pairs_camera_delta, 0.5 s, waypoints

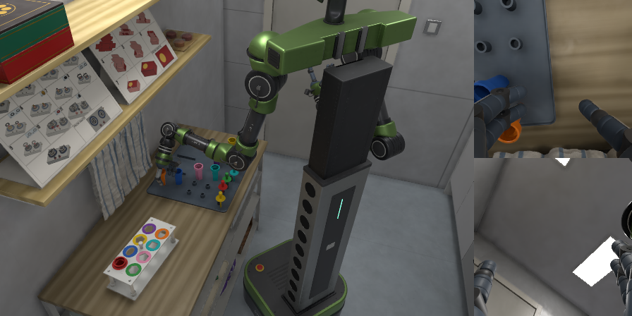R 369 -423 1748, -8 -87 -49, 49 39 -78, 126, tips 0 -75 146, 12 74 147, -12 74 147. L -326 93 1797, -1 77 63, -48 55 -68, 58, tips 0 38 146, 12 -37 147, -12 -37 147. Base. Camera 2122, 1 -78 -63

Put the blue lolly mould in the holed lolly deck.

R: position x=+0 y=+0 z=+1 rotation rx=+0.1 ry=+0.0 rz=+0.0 thumb thumb_x=+0 thumb_y=+0 thumb_z=+0 index index_x=+0 index_y=+0 index_z=+0 middle middle_x=+0 middle_y=+0 middle_z=+0 | L: position x=+32 y=-66 z=+94 rotation rx=+0.0 ry=+1.3 rz=+0.8 grip=+1 thumb thumb_x=+0 thumb_y=+0 thumb_z=+0 index index_x=+0 index_y=+0 index_z=+0 middle middle_x=+0 middle_y=-1 middle_z=+0 | base forward=+0 left=+0 turn_left=+0.0
